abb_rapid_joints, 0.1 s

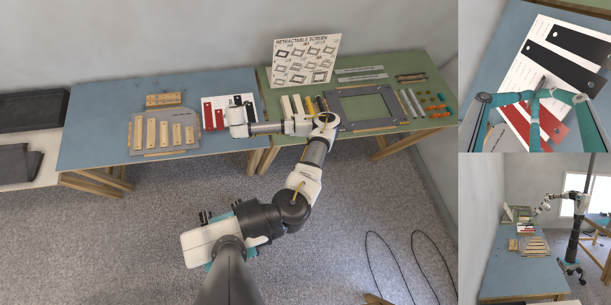R joints 73 53 -100 120 30 -74 -88, 636 -222 157, 60 -11 -79, -78 15 -61, 0, tips 0 -6 198, 5 2 199, -2 2 199. Torso joints 497. Base. Camera 30 -26 1136, 34 -11 -93, -30 -95 0
MoveAbsJ [73.5,52.7,-99.6,119.9,30.4,-73.8,-88.0], vmax, fine, tool0;
g_MoveTo 0.0;
Set_thumb [0.0,-6.0,198.0];
Set_index [5.1,2.0,198.6];
Set_middle [-2.0,1.7,199.1];
Set_torso [497.4];
Set_base [0.0,0.0,0.0];

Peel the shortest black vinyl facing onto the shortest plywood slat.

MoveAbsJ [76.9,51.8,-97.5,119.7,37.8,-75.6,-91.0], vmax, fine, tool0;
g_MoveTo 28.4;
Set_thumb [0.0,12.7,190.3];
Set_index [-19.5,-11.2,186.2];
Set_middle [22.9,-13.5,185.2];
Set_base [0.0,-0.1,0.0];
